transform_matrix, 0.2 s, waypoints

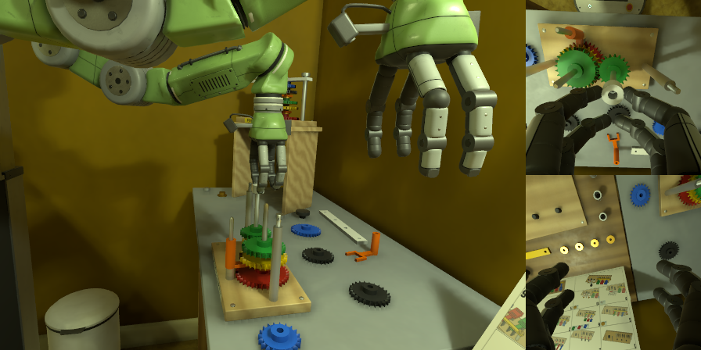R 485 -305 304, 9 -2 -100, 21 98 0, 100, tips 18 -58 146, 18 58 146, -18 58 146, -18 -58 146. L 422 34 190, 3 0 -100, -1 100 0, 20, tips 18 17 148, 18 -19 147, -18 -9 144, -18 10 144. Base. Camera 250 -573 335, 25 95 -20, 97 -25 5
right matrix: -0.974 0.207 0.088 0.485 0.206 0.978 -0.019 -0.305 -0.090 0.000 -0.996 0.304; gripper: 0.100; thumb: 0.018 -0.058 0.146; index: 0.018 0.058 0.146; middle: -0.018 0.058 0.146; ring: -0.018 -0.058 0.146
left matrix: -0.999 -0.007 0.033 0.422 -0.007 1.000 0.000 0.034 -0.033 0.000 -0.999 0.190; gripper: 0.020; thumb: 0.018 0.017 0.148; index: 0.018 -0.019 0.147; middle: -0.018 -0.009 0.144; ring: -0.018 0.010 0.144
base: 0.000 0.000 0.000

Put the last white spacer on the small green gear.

right matrix: -0.974 0.207 0.088 0.485 0.206 0.978 -0.020 -0.305 -0.090 -0.002 -0.996 0.304; index: 0.018 0.058 0.147; middle: -0.018 0.058 0.147; ring: -0.018 -0.057 0.147
left matrix: -0.999 -0.006 0.034 0.422 -0.006 1.000 0.000 0.034 -0.034 -0.001 -0.999 0.185; gripper: 0.005; thumb: 0.018 0.009 0.145; index: 0.018 -0.009 0.144; middle: -0.018 -0.010 0.145; ring: -0.018 0.010 0.145
